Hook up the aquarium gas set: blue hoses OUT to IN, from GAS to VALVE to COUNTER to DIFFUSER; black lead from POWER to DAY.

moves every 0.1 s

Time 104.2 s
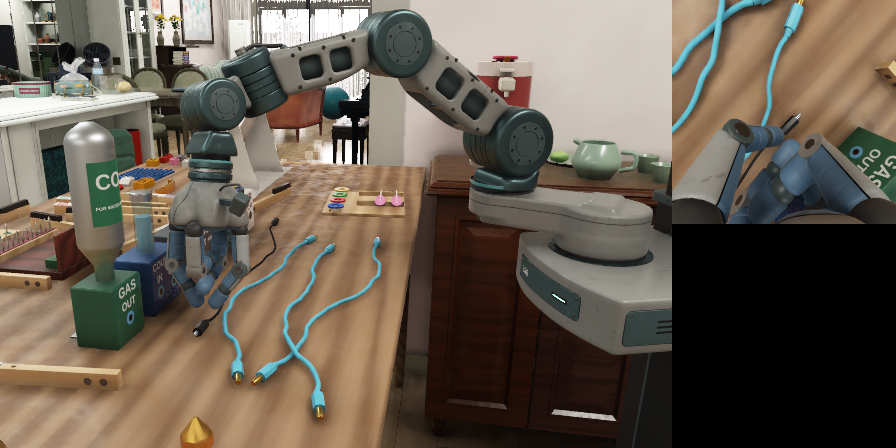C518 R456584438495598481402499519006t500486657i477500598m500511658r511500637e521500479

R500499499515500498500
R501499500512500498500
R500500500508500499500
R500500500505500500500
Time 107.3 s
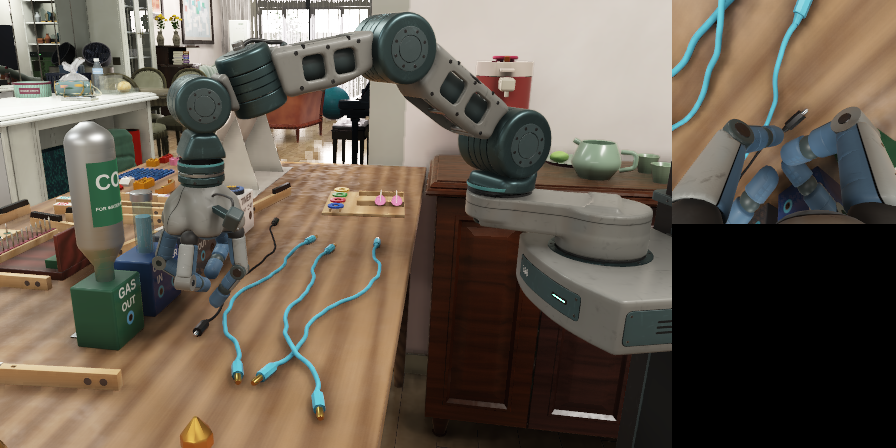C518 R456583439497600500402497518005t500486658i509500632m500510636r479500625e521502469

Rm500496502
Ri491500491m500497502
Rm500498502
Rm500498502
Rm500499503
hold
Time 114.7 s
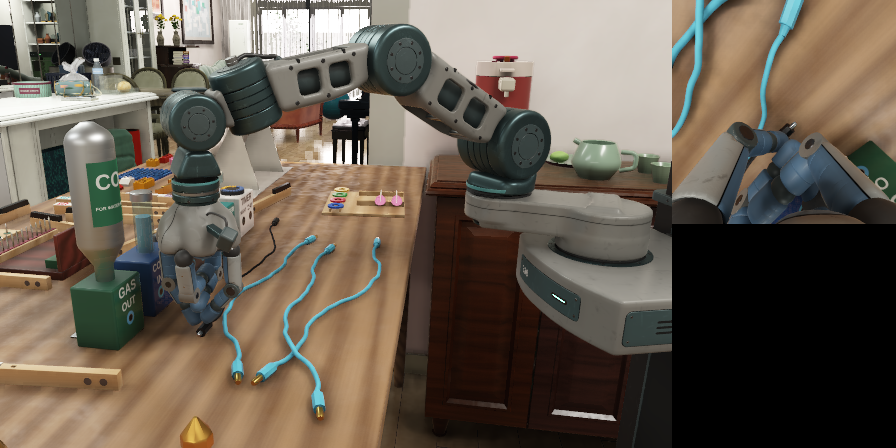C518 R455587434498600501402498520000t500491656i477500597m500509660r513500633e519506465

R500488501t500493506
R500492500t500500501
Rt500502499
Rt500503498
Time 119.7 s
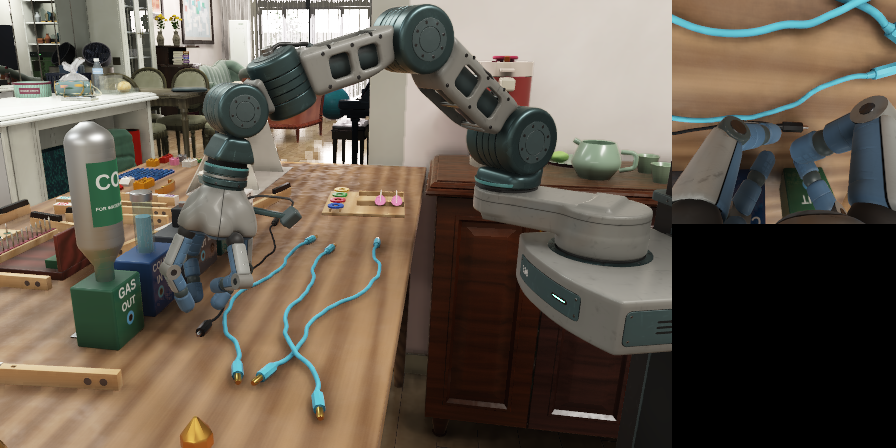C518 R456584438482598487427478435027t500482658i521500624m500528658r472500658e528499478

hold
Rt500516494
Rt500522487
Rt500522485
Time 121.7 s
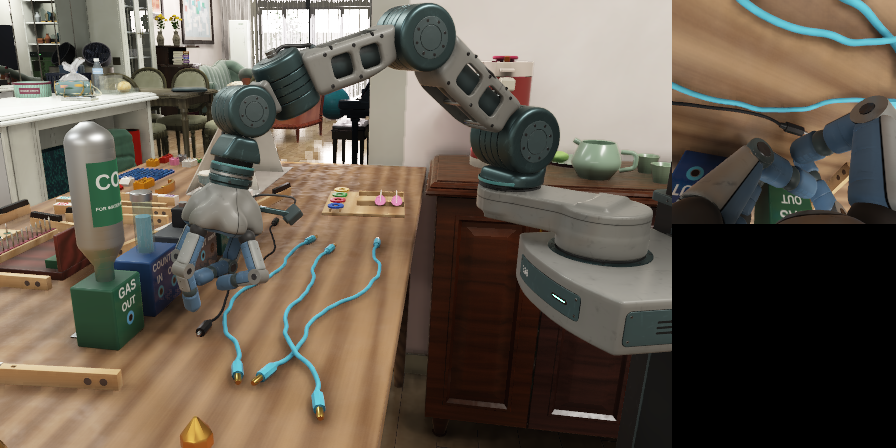C518 R456584439480596479457472414000t500528621i521500624m500529658r472500658e530498483

R501500503499482504500
R501500502499481504500
R500500503499482504500
R500499503499482504500
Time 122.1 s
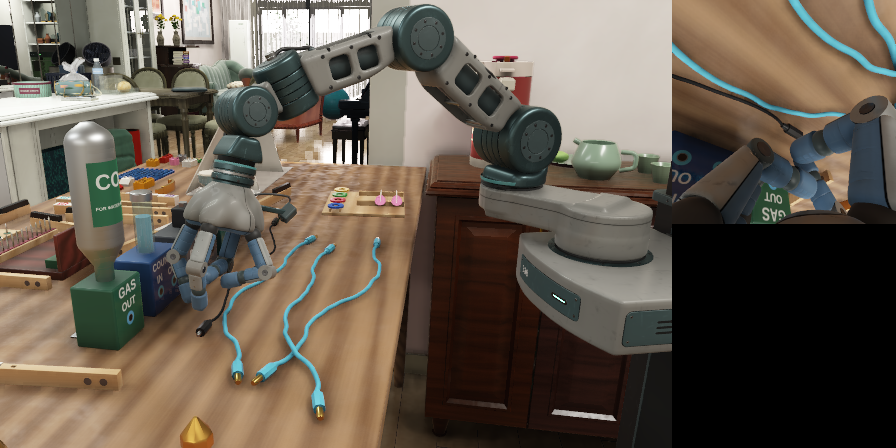C518 R457584440481594473483469406000t500528621i521500624m500529658r472500658e530498486

R500499503499482504500
R500500504499482504500
R501501504499482504500e499507510
R501500502499481504500
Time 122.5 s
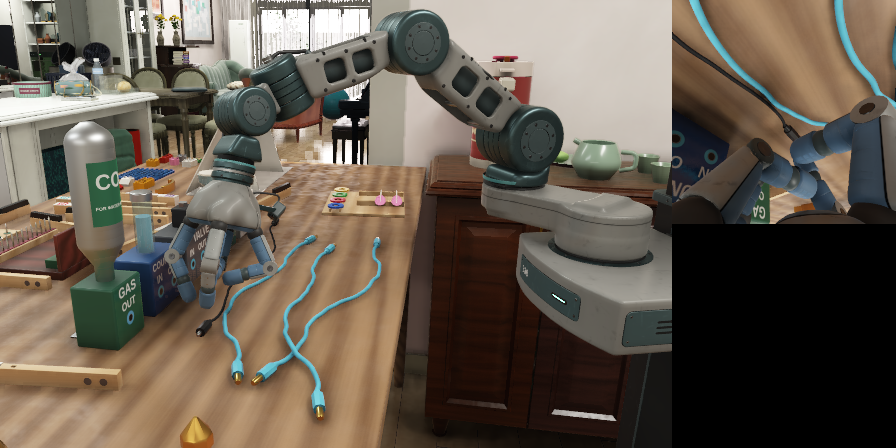C518 R457584441483593467510468406000t500528621i521500624m500529658r472500658e529500490

R501500502499481504500
R500500503499482504500
R500500503499482504500
R500499503499482504500
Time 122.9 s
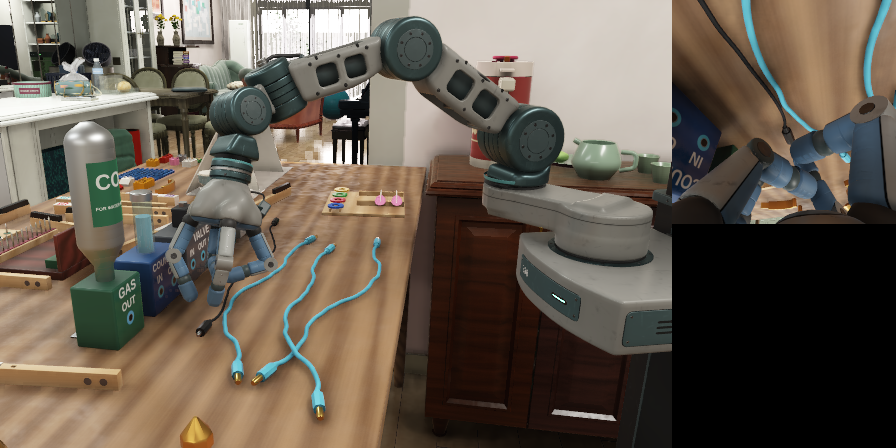C518 R457584442487591462537469413000t500528621i521500624m500529658r472500658e527502493

R501500502499483504500
R501501502500486503500
R500500501500489502500
R500500500500493501500
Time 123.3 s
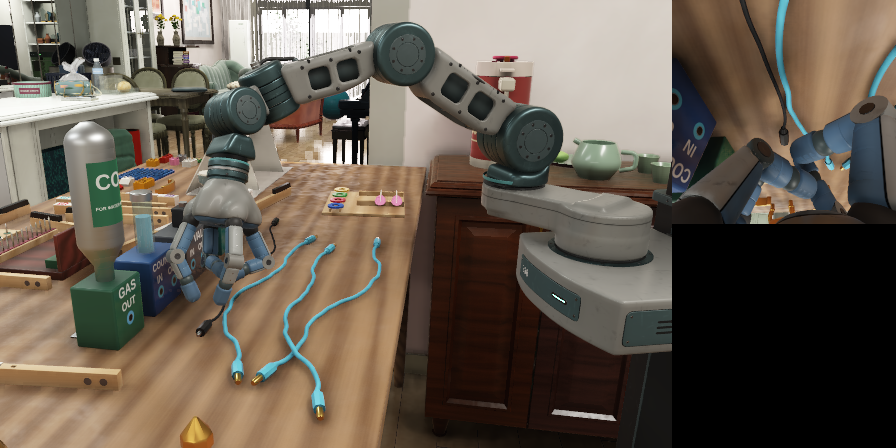C518 R457584443491591459554470422000t500528621i521500624m500529658r472500658e525504494

R500500501499496501500
hold
hold
hold
R499502499
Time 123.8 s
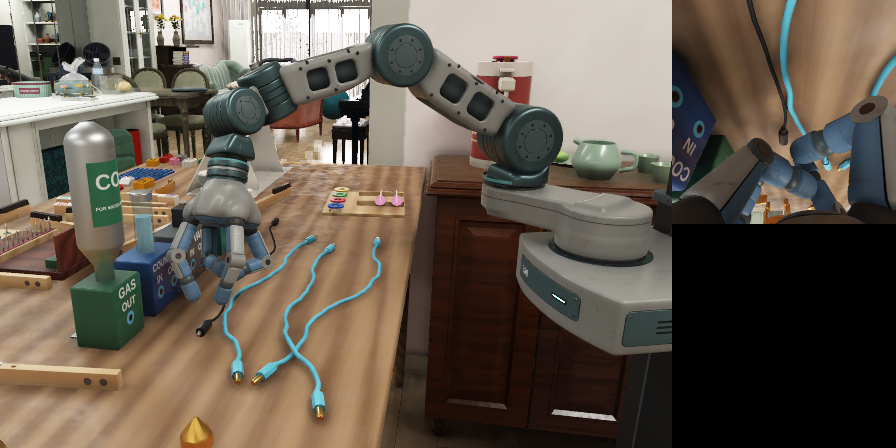C518 R457584443491591458556470423000t500528621i521500624m500529658r472500658e525504495

R499504498
R498509495501499500500
R497513493
R497516493
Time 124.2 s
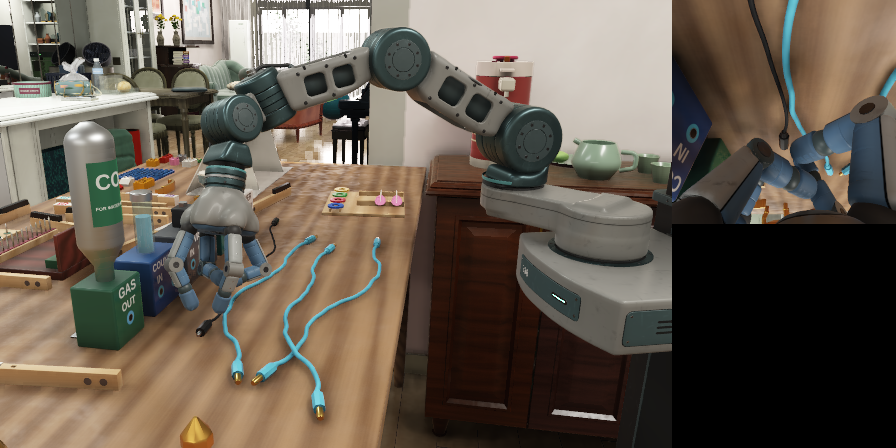C518 R457587441492591459557471423000t500528621i521500624m500529658r472500658e523506493

R497516494500500500500
R498513496
R498510497
R499505498
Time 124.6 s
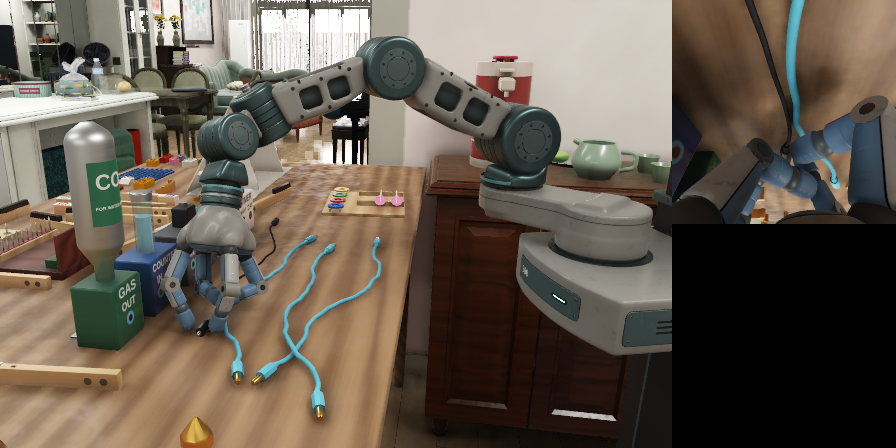C518 R456593439492591459557471423000t500528621i521500624m500529658r472500658e521509491

R500502499500500500500
R500502500r499500500
Rr498500500
Rr497500500
Rm500499499
Rm500498499r499500500
Rr501500500
R501500500m500497500
Rr502500500
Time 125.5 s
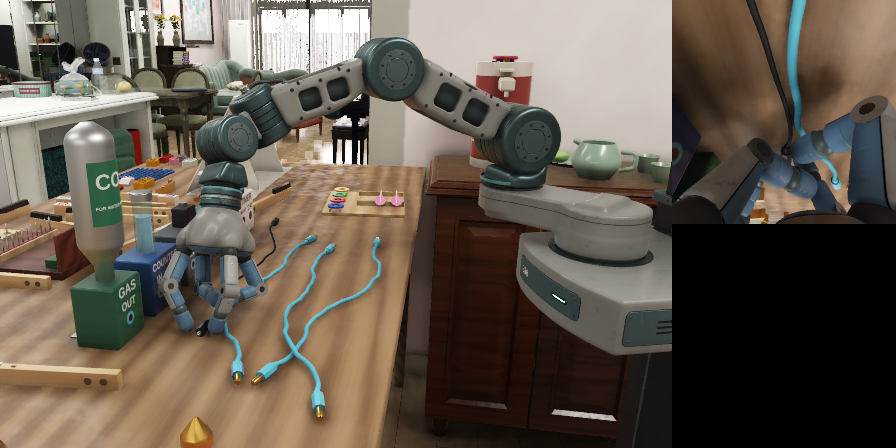C518 R456593439492591459557470424000t500528621i521500624m500528657r471500657e521509491

R500499500m500497500r502500500
R500499500m500497500
Rm500498500
Rm500499500
Rm500501500
hold
Rm500492499r507500500
Rm500492500
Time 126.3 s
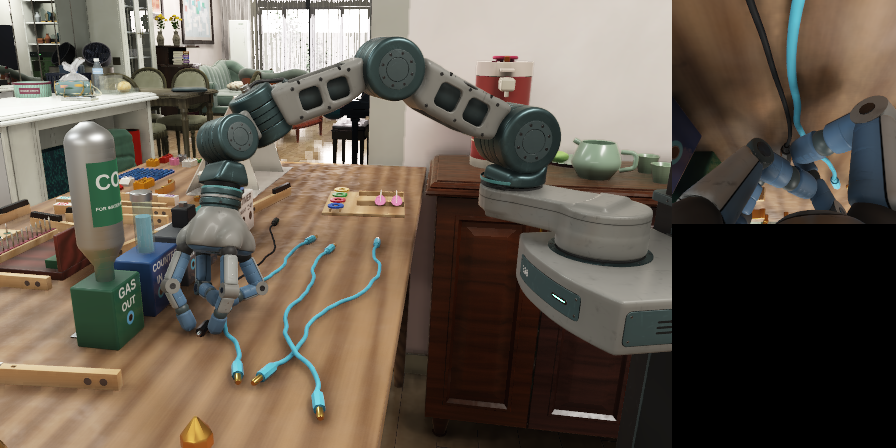C518 R456593439492591459557471423000t500528621i521500624m500527658r475500658e521509491

Rm500492499r507500500
Rm500491499r507500500
Rm500490498r507500500
Rr508500499
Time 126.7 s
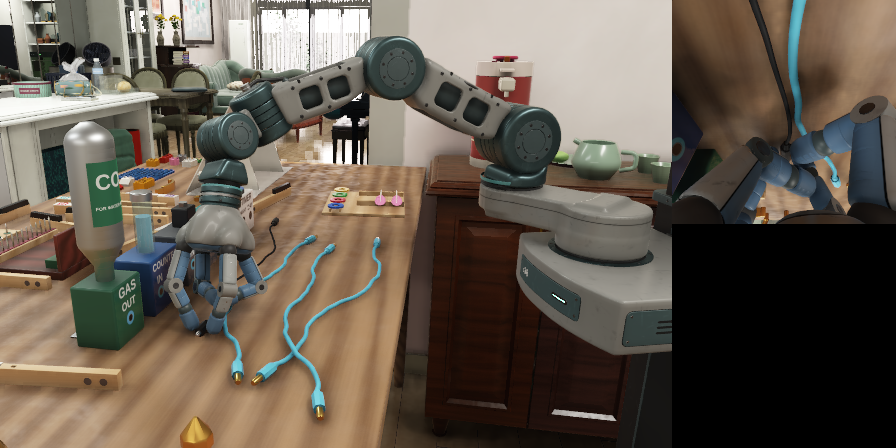C518 R455593439491591459557471424000t500527622i521500624m500526660r480500659e521509491

Rr508500498
Rr507500496
Rr502500497
Rr498500499
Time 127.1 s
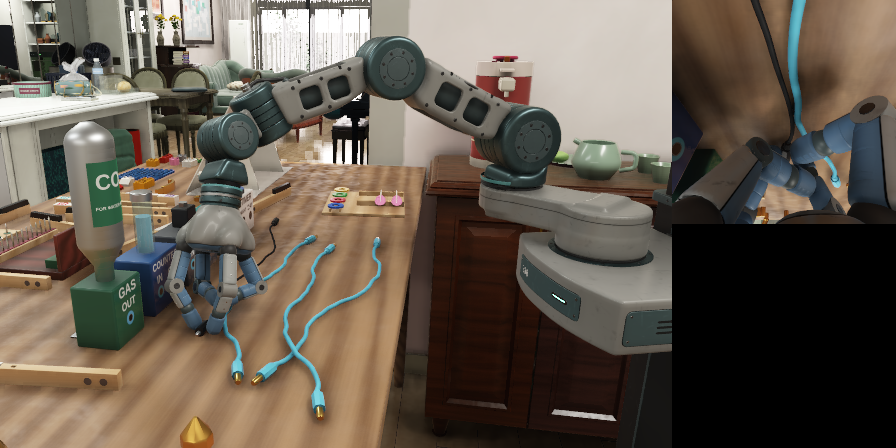C518 R456593439492591459557471424000t500527622i521500624m500526660r483500656e521509491

Rr495500499
Rr496500500
Rr498500501
Rr500500501
R500501500r501500501
R500499500
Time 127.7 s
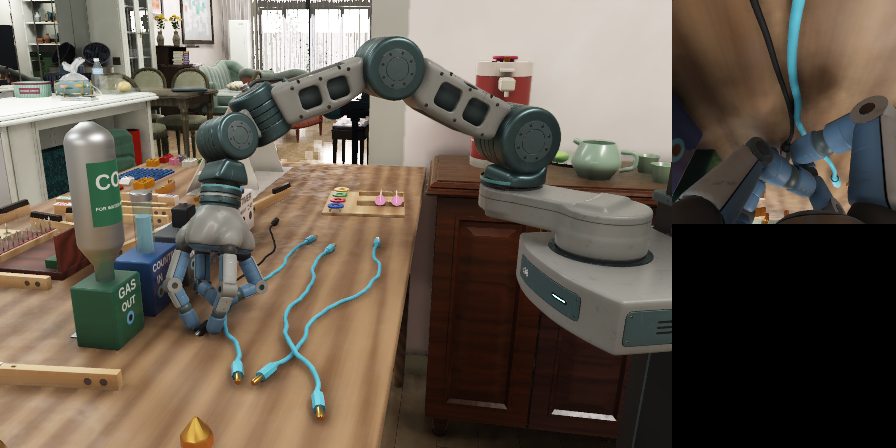C518 R456593439492591459557470423000t500527622i521500624m500526660r479500657e521509491

R500495500
R501489500
R501486500
R500487500
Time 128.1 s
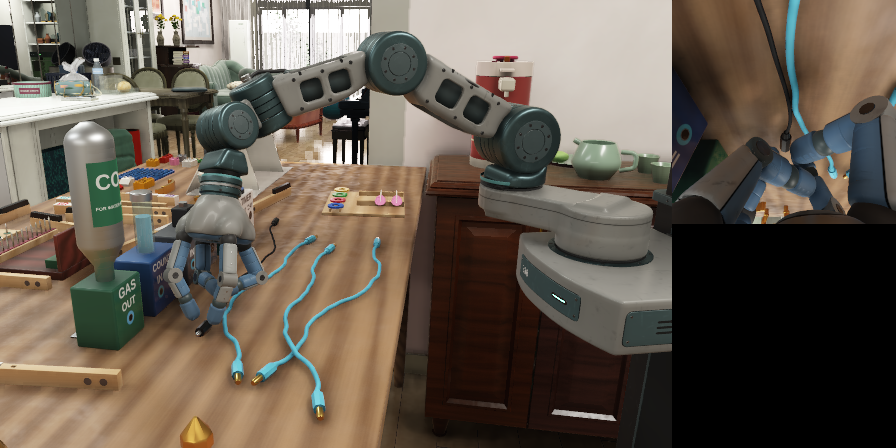C518 R456588439492591459557471423000t500527622i521500624m500525660r480500658e522507491

R499492500
hold
R500499501
hold
hold
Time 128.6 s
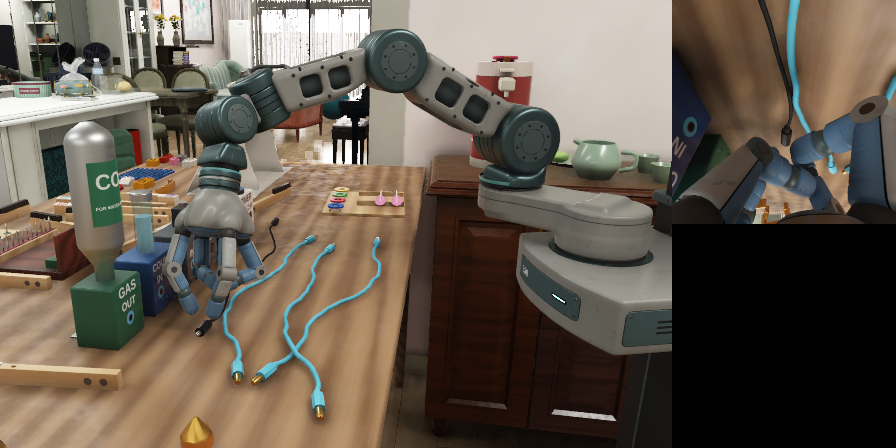C518 R456587439492591459557471423000t500527622i521500624m500525661r480500658e522506491

Rm500490497
Rm500489497
Rm500490497
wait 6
Rm500506499r494500500
hold
hold
Rm500500498
Rm500498498
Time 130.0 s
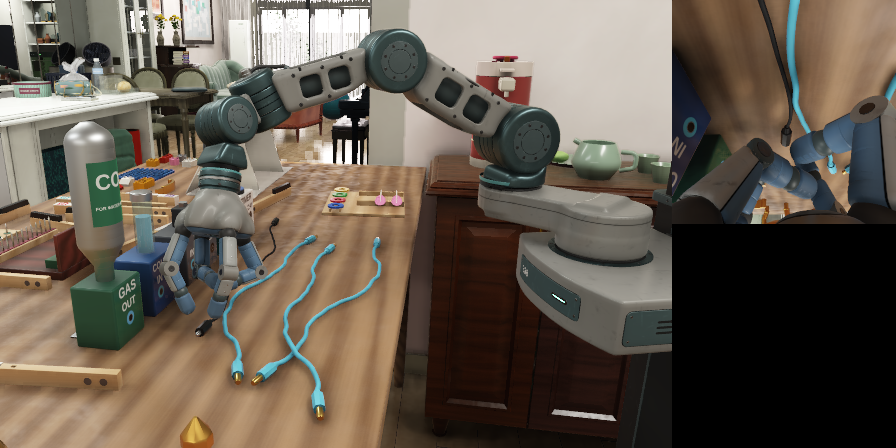C518 R456587439492591459557471423000t500528621i521500624m500529658r474500658e522506491

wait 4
R500501500500499500500
R500502500500498501500
R500504500500497502500
R500506500500496503500
